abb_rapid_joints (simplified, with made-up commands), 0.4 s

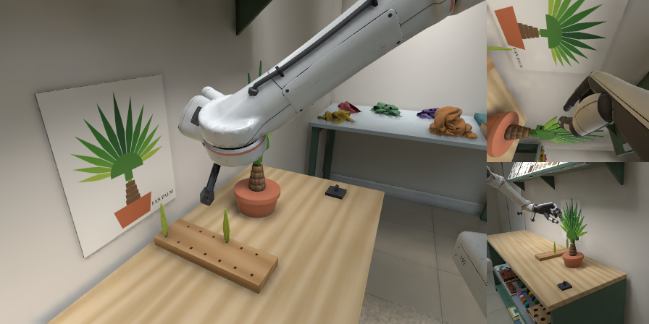R joints -13 28 99 -113 83 43, 704 -126 1094, -11 -87 -48, 93 -27 27, 4, tips 21 48 176, 23 86 178, 9 62 102, -14 57 94, -30 56 85. Torso joints 539. Base. Camera 490 480 1315, 24 -88 -40, -96 -26 -1
MoveAbsJ [-12.8,28.4,98.8,-112.8,82.5,42.8], v10, fine, tool0;
g_MoveTo 4.1;
Set_thumb [21.2,48.1,176.4];
Set_index [22.7,85.5,178.2];
Set_middle [8.9,61.6,101.9];
Set_ring [-14.0,56.9,93.5];
Set_little [-30.0,55.9,84.6];
Set_torso [538.7];
Set_base [0.0,0.0,0.0];

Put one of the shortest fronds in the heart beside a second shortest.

MoveAbsJ [-13.6,32.8,90.8,-108.2,87.9,52.2], v80, fine, tool0;
g_MoveTo 4.3;
Set_thumb [21.9,48.1,176.2];
Set_index [22.5,85.5,178.2];
Set_middle [8.9,61.6,104.9];
Set_ring [-13.8,57.4,93.8];
Set_little [-29.5,55.9,85.0];
